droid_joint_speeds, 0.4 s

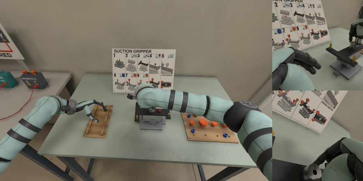R joints 70 26 -71 91 79 -124 150, 510 -53 129, 0 0 -100, 84 -54 0, 15, tips 11 20 105, 13 59 106, 6 37 57. L joints 17 47 -14 103 110 -68 33, 439 189 151, -26 -72 -64, -94 34 0, 55, tips 12 -6 105, 18 -73 106, 3 -73 106. Torso joints 341. Base. Camera 99 8 627, 73 4 -68, 6 -100 0

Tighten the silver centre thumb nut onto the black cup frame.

[-0.15, 0.55, 0.03, 0.39, -0.69, 1.78, -2.52, 0.74, 0.000, -0.012, 0.000, 0.000, 0.013, 0.001, 0.000, 0.000, 0.000, 0.00, 0.00, 0.01, -0.01, 0.02, -0.01, -0.01, 0.32, 0.000, 0.000, 0.000, 0.000, 0.000, 0.000, 0.000, 0.000, 0.000, -0.001, 0.000, 0.000, 0.000]
